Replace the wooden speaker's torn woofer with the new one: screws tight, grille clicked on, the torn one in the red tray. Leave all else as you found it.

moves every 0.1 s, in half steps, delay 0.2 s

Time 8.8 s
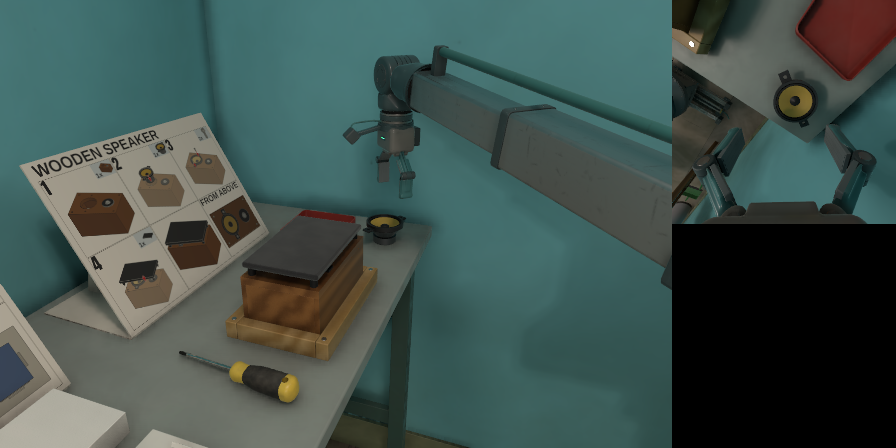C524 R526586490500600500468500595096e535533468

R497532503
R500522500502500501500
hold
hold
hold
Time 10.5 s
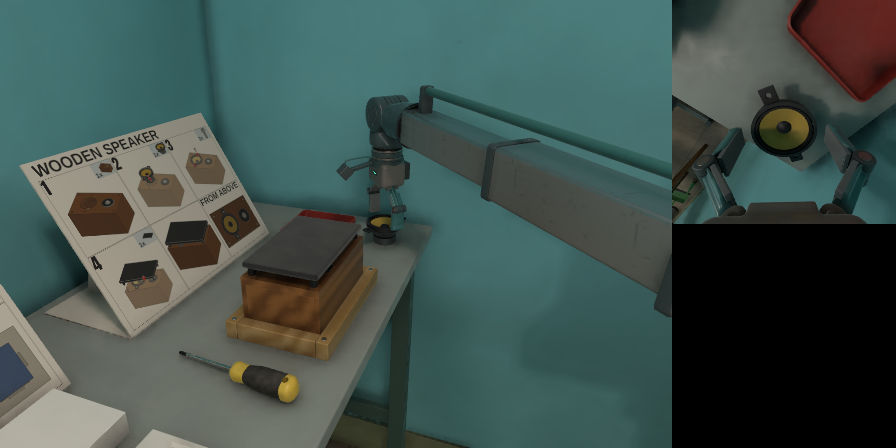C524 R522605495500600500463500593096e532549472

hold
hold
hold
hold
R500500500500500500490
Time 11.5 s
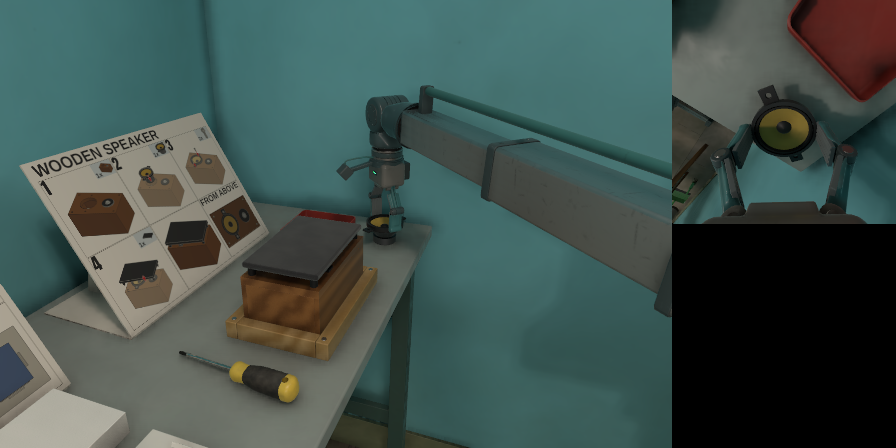C524 R522605495500600500463500593078e532550472

R500480500
R494462498500502500500
R468448495500512500500
R435448487500526500500
R405462484500540500500
R389472481500550500500
R381482478500552500500
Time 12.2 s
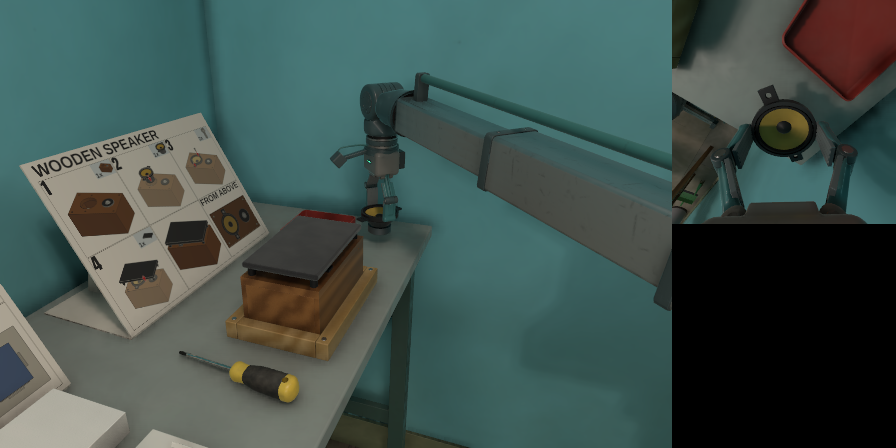C524 R519599494500600500467500594078e528543471

R379488478500550500500
R382490477500548500500
R381490478499548502500
R381492478499550502500
R385500480500548500500
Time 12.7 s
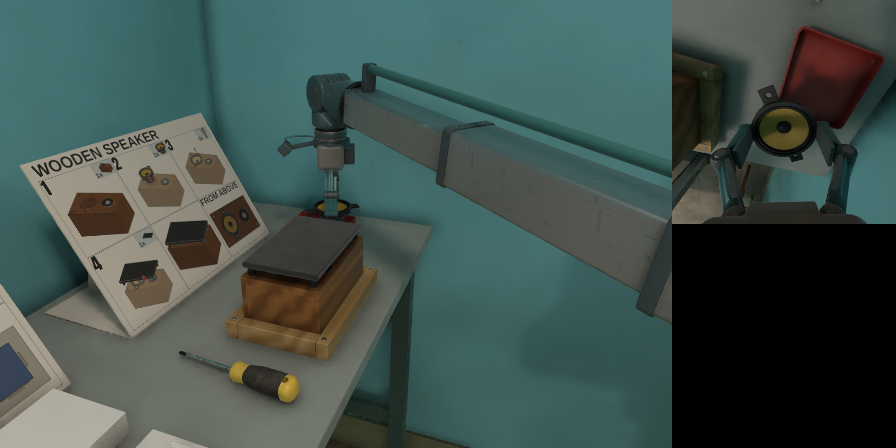C524 R494594490501600500503500600078e504539468

R415532483500536500500
R450562491500522500500
R482566497
R496548499499504502500
R501526498
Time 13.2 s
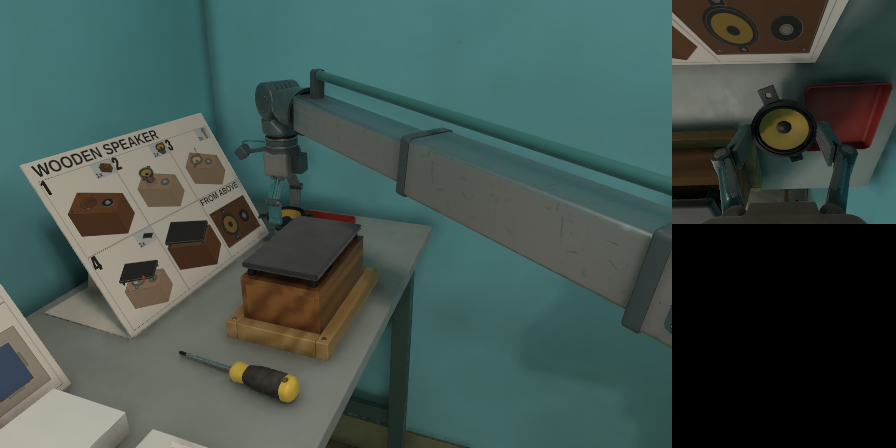C524 R470598485501600500537500593078e484543465

hold
R500502500
R500500500500500500516
hold
hold
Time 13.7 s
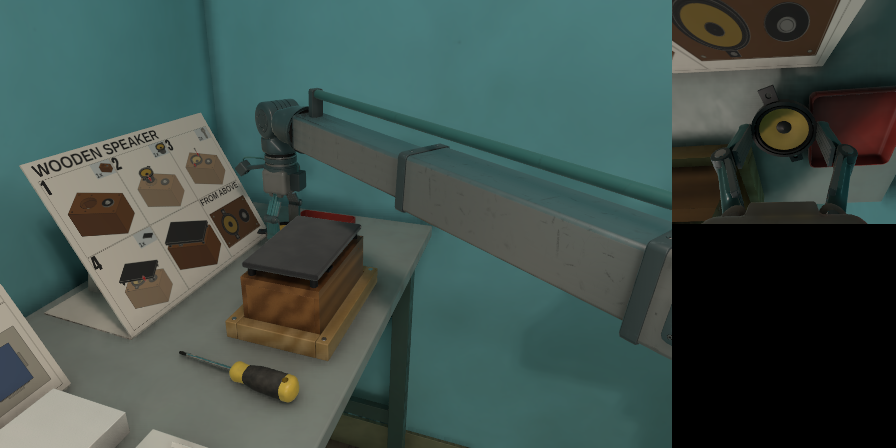C524 R469605485500600500539500592078e484549465

hold
hold
hold
hold
hold
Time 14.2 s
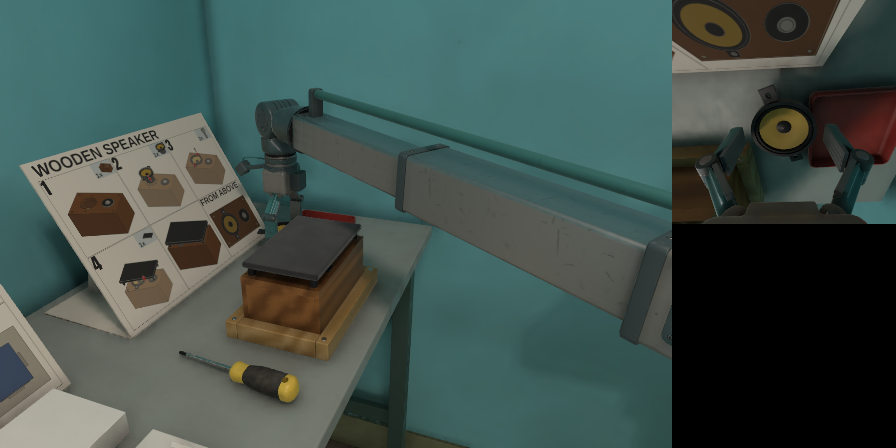C524 R469605485500600500539500592094e484549465

R500484500
R500468500
R500470500
R500484500
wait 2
R500496500
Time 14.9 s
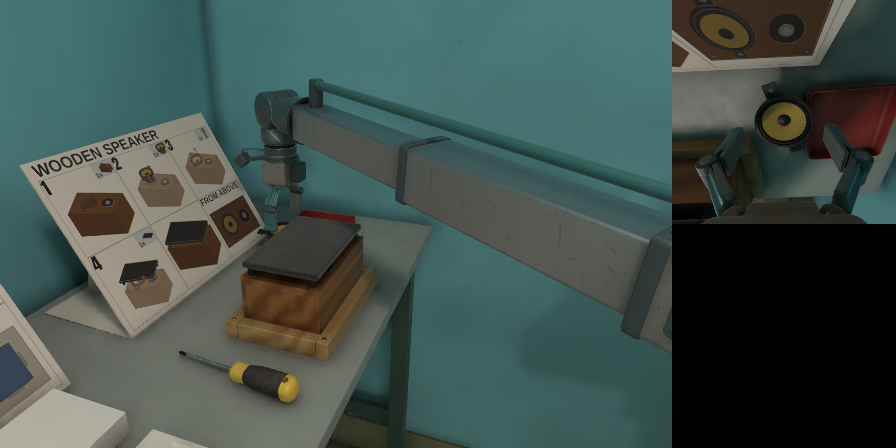C524 R469601485500600500539500592094e484545465

R500484500e500484500
R500468500e500468500
R500450500e499450498
R500442500e501442498
R500444500e499444498
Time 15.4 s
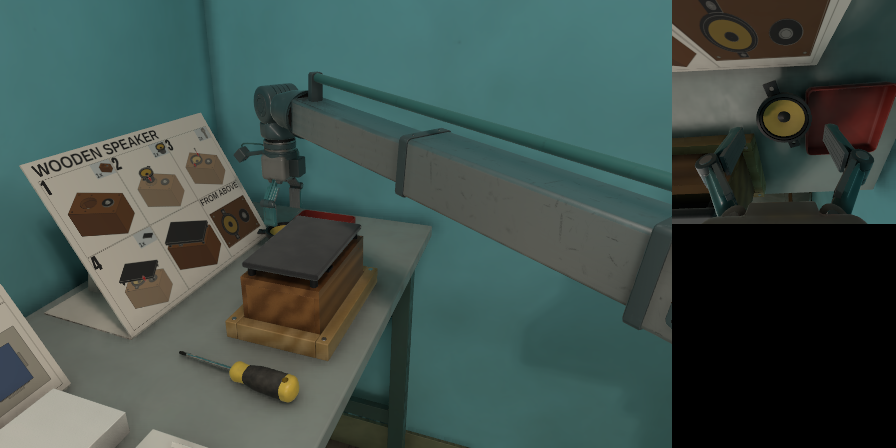C524 R469597485500600500539500592094e484543465

R500450500e498450499
R500452500e498452499
R500450500e498450499
R500448500e500448500
R500450500e500450500
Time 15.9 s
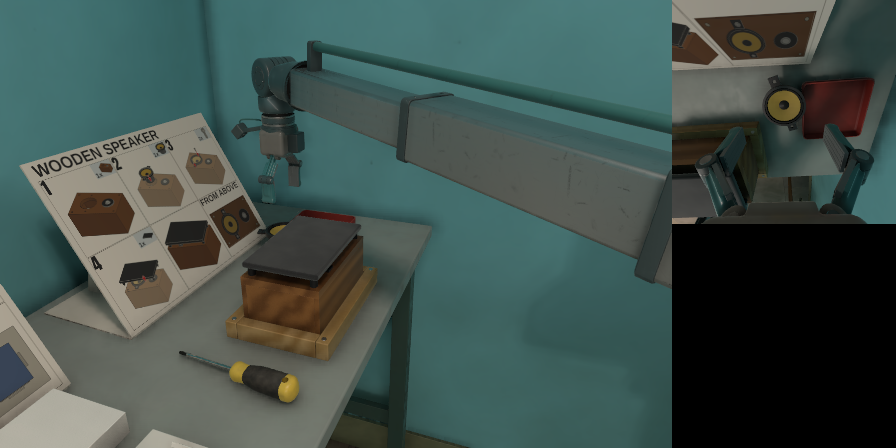C524 R469586485500600500539500592094e484531465

R500458500e501456498
R500474500
hold
hold
hold
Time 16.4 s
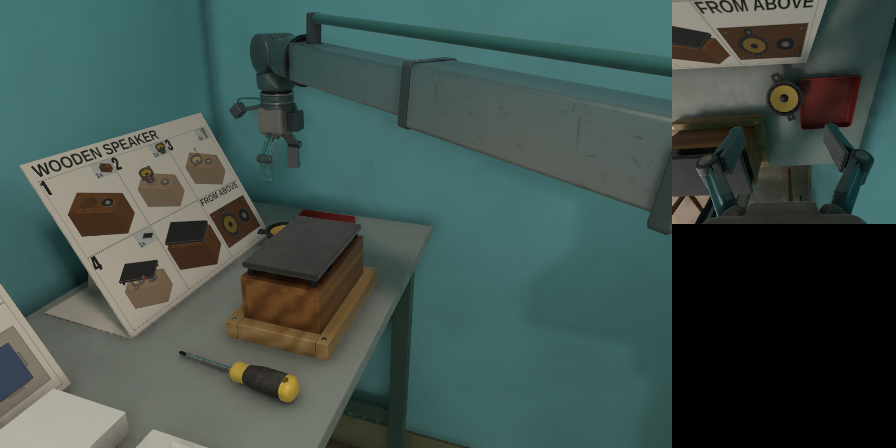C524 R469576485500600500539500592094e484520465

hold
hold
R519486479496512513460
R537474455489524530460
R553474437482536547460
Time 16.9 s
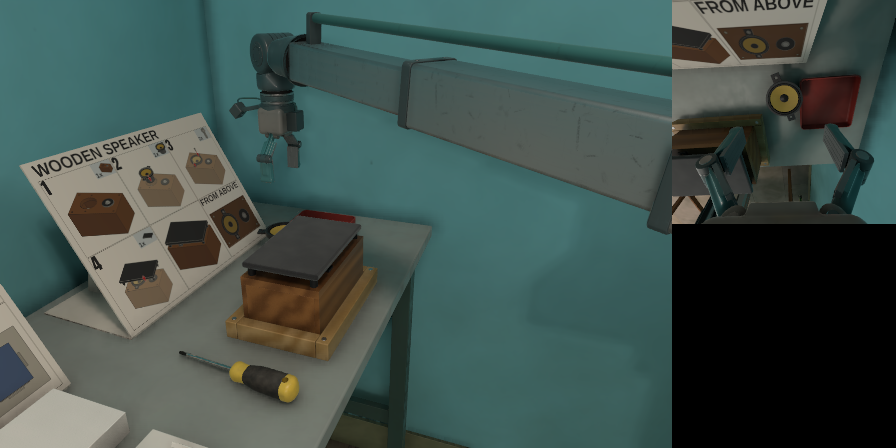C524 R469576485499600499539501592094e484520465

R554482431476542558460
R558492426473546563460
R564494419472548565460
R572492413472548565467
R575494410473548563500
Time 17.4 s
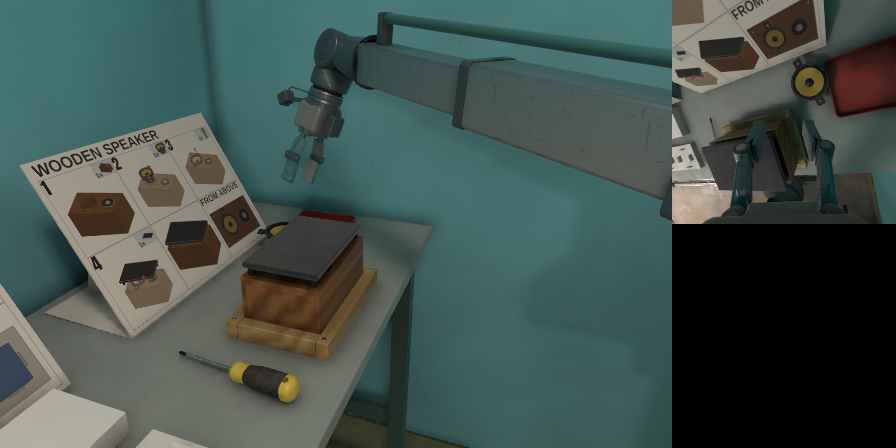C524 R481572471460591490558533575040e511520456

R578494409473546563500
R578492409473546563500
R578492409472548565500
R577492413472548565500
R573494420474548563500
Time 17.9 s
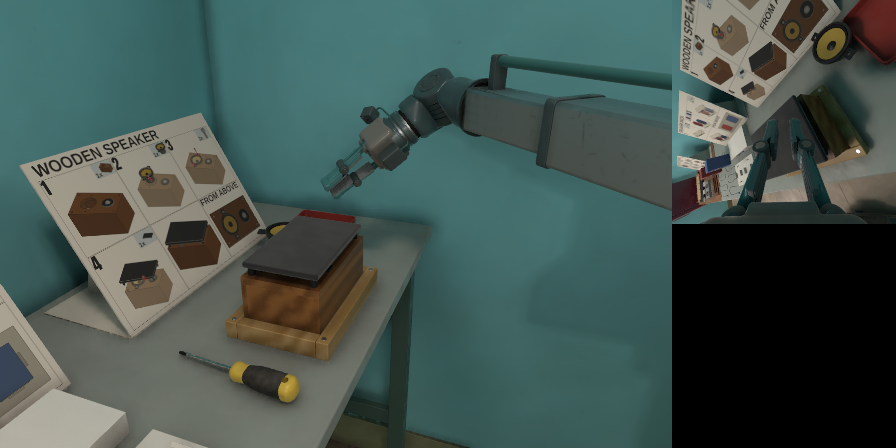C524 R498570450420560497553574542015e550534432

R566498426474546563500
R563504429476544559500
R558512432477540554500
R537526432480534544500
R512538433485528535500
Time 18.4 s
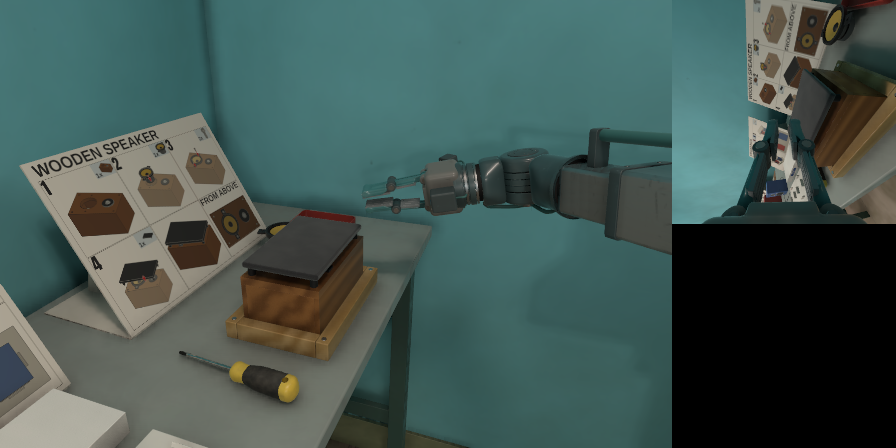C524 R512570434404521519524596513015e574554400

R495532442489518522500
R489518455
R491504468
R492500479
R495500488
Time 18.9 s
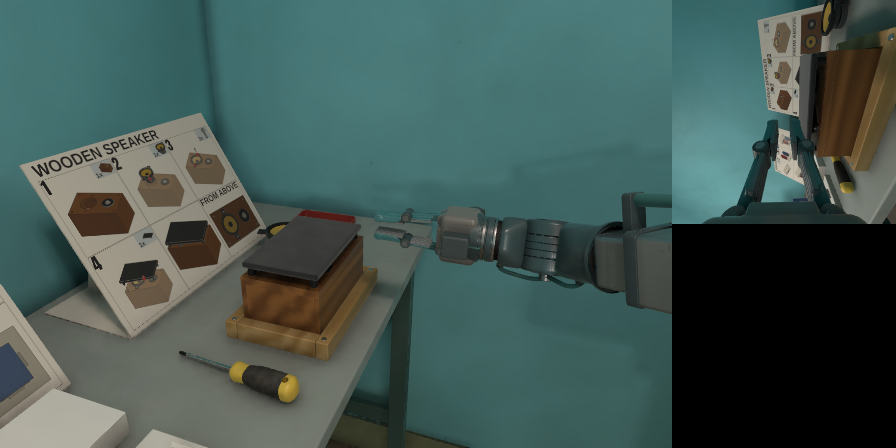C524 R515576420407501536500600499015e577568378

hold
hold
hold
R493526510
R485552523
R474564530
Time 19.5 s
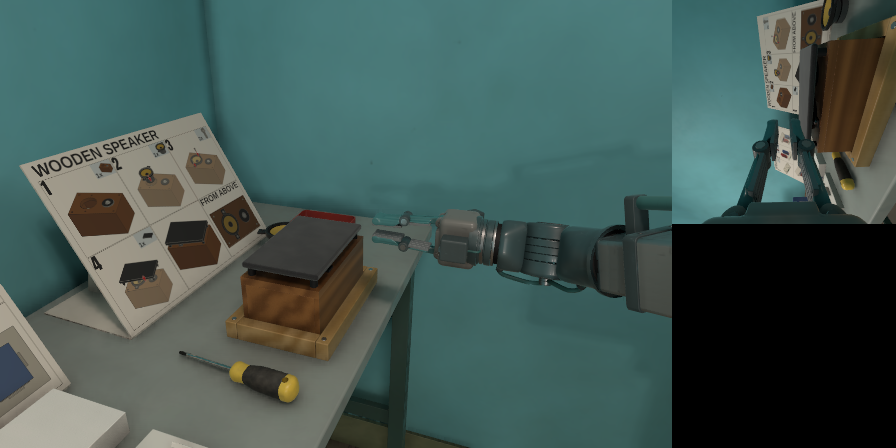C524 R515576418407501536501600499015e576568375

R467556532
R463536526502498501500
R460516521
R462504516500500500500
R465500512
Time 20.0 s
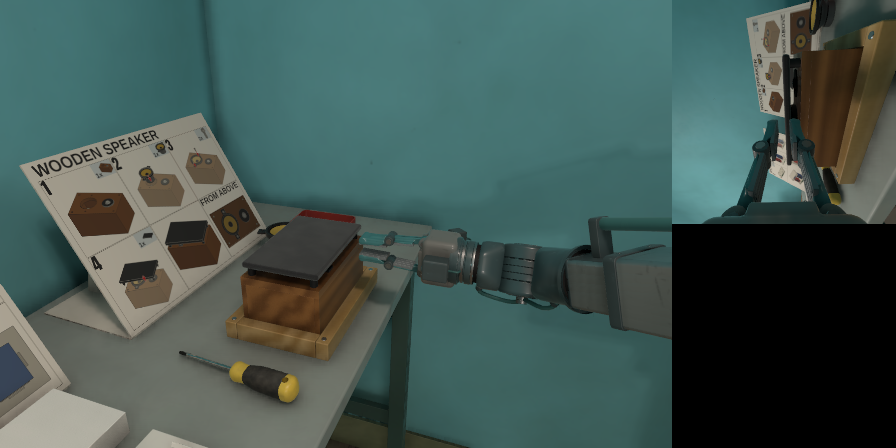C524 R509587423407500536500600500015e571577382

R469500512
R472500510
R481498507
R491498503
hold
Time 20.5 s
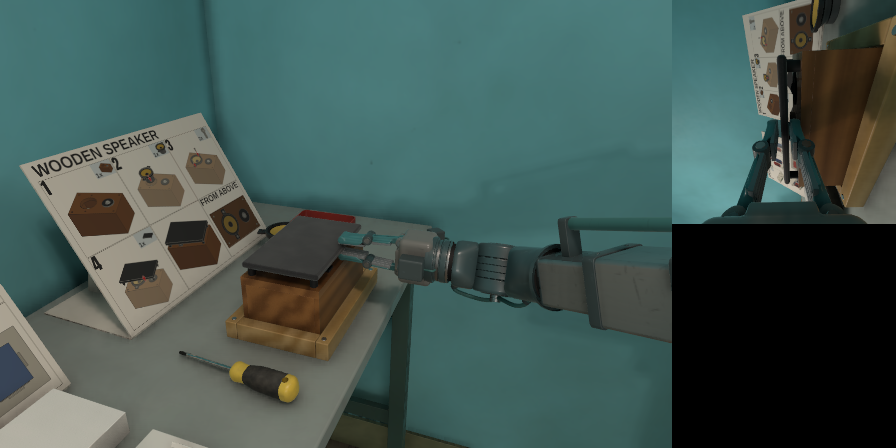C524 R502587426407500536500600500015e564578385

R500500500500500500485
hold
hold
hold
hold
